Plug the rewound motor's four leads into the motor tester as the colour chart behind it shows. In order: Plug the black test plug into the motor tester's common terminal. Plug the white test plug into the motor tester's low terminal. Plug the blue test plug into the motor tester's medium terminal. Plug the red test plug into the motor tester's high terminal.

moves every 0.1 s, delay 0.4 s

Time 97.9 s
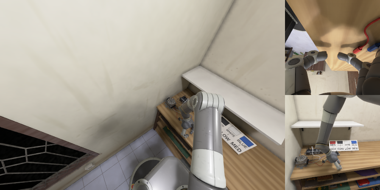C552 R610733315529580448587500549026t500474658i530625657m500524660r470625657e572590308

R525485524501502498500
R532489531501502498500
R532493531
R529495527
R522498520
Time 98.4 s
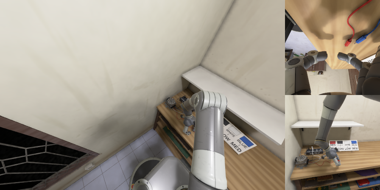C552 R617725322531580449589494545026t500474658i530625657m500524660r470625657e573587306

R514500513501500499500
R506500507
hold
hold
R500505500500504499500
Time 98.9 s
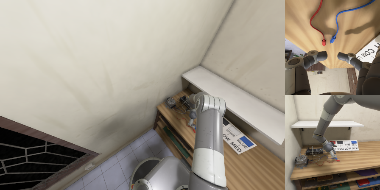C552 R630723334531580449590493544026t500474658i530625657m500524660r470625657e578596307

R501509500500509498500
R501512499500512497500
R501513499501514497500
R501515499501516497500
R502516500501515497500
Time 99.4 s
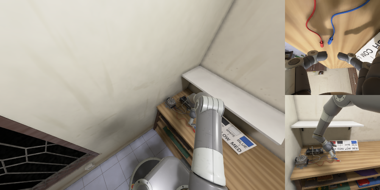C552 R631724335530580448591492540026t500474658i530625657m500524660r470625657e578598308

R501517500501510500500
R500515500500505503500
R500512499500501504500
R501510499500500504500
R500506500
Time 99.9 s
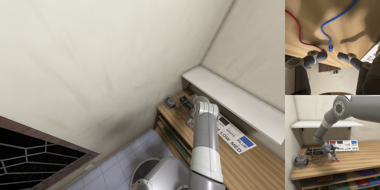C552 R632732335519579442598486514026t500474658i530625657m500524660r470625657e582612309

R500505500500500501500
hold
Rt500499501i500499501
hold
hold
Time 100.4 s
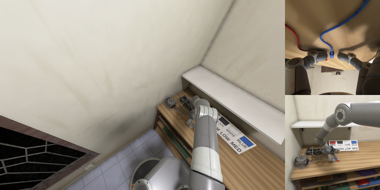C551 R632737335513580442599492512026t500475657i530626656m500524660r470625657e585620308

Rt500504501m500495500
hold
hold
Rt500503501m500495500
Rm500495500
Rt500503501m500495500
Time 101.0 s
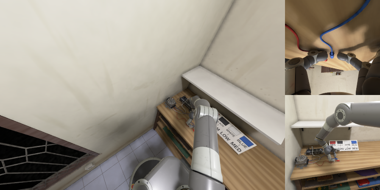C551 R632737335513580442599492512021t500477657i530626655m500520660r470625657e586620308

Rt500503501m500495500
Rt500504501m500495500
Rm500495500
Rt500504501m500495500
Rt500499500m500499499
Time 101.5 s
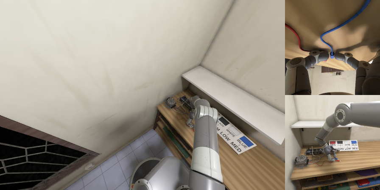C551 R632737335513580442599492511011t500479657i530627655m500514660r470625657e585620308

Rt500502499i500497503m500496497r500498501
Rt500504498i500492507m500493496r500494505
Ri500491508r500493506
R501502499r500492506
R500499499499500499500i500492507r500492506
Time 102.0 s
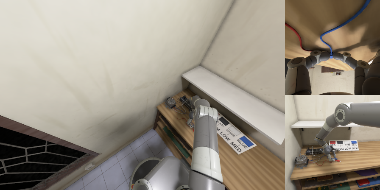C551 R632737335513580442599492511007t500481657i530627655m500511660r470624658e585620308

R500494498500500497500i500491507r500492506
R499488498500500496500i500491507r500492505
R500484499500500495500t500504499i500492506m500494497r500492505
R500485500501500495500t500503499i500492505m500496498
R500489501501500496500t500502499r500497502
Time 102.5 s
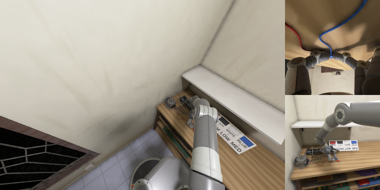C552 R632736335515580442599490512007t500481658i530621660m500511660r470614666e584619308

R499494500500500497500i500497502r500501499
R500497500r500503498
hold
Ri500501499r500503498
hold
